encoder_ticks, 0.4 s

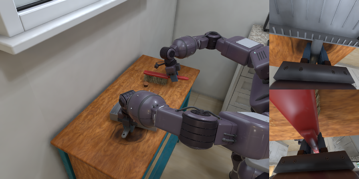R joints 129 57 -75 91 108 -102 57, 739 -94 54, -37 -5 -93, 15 -99 0, 22. L joints -21 136 53 84 -67 69 -52, 796 366 38, 0 1 -100, -99 -17 0, 22. Torso joints 22. Camera 468 914 783, 37 -68 -63, -87 -48 0
3514,2693,1199,3085,3274,883,2693,22,1804,3601,2653,3009,1287,2828,1453,22,22

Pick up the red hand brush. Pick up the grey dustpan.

3509,2691,1197,3083,3270,889,2689,0,1772,3599,2675,3006,1275,2820,1453,0,25
